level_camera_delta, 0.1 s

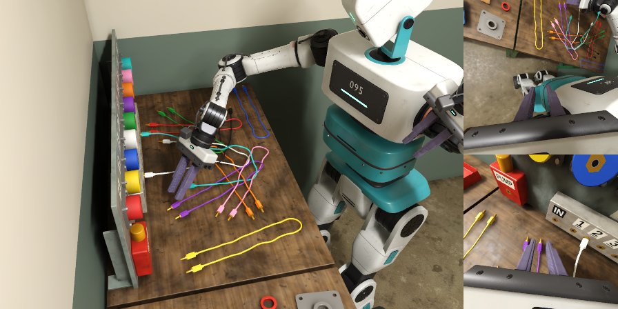R -166 891 864, -45 82 -36, -63 0 78, 28. L 421 614 742, -23 91 34, -48 -41 77, 28. Base. Camera 953, 0 65 76, 100 0 0

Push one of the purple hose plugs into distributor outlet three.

R500506500500499500500 L500500500500500500501 B500500500
